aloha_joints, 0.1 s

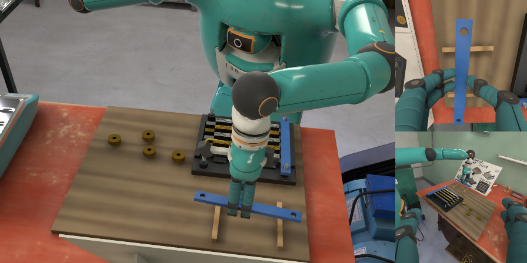R joints 21 66 95 143 -45 86 -88, 247 -266 317, 63 71 -32, 78 -58 23, 126, tips 0 -75 146, 12 74 147, -12 74 147. L joints 117 44 -66 57 -92 99 -131, 657 144 86, 0 0 -100, -98 -18 0, 14, tips 0 16 144, 12 -15 145, -12 -15 146. Torso joints 347. Base. Camera 1238 272 725, -73 -27 -63, -38 93 3
[2.046, 0.770, -1.156, 1.003, -1.604, 1.732, -2.279, 0.11, 0.000, 0.016, 0.144, 0.012, -0.015, 0.145, -0.012, -0.015, 0.146, 0.368, 1.156, 1.656, 2.503, -0.781, 1.494, -1.535, 1.00, 0.000, -0.075, 0.146, 0.012, 0.074, 0.147, -0.012, 0.074, 0.147, 0.347, 0.000, 0.000, 0.000]

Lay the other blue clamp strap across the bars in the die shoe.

[2.030, 0.811, -1.141, 1.190, -1.580, 1.744, -2.342, 0.00, 0.000, -0.006, 0.133, 0.012, 0.002, 0.138, -0.012, 0.003, 0.138, 0.368, 1.156, 1.657, 2.503, -0.780, 1.495, -1.535, 1.00, 0.000, -0.075, 0.146, 0.012, 0.074, 0.147, -0.012, 0.074, 0.147, 0.347, 0.000, 0.000, 0.000]
